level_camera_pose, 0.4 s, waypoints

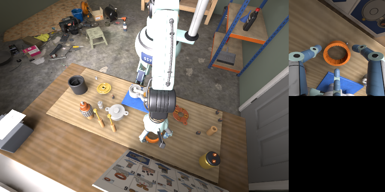R 63 589 221, 0 100 -1, -94 1 35, 90, tips 0 -53 147, 46 26 147, -46 27 146. Base. Camera 1438, 3 82 57, 100 -4 0
R516647305500600499406501535090t500500500i500500500m500500500 B500500500

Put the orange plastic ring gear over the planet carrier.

R516650305500600499406501535088t500503500i498499500m502498500
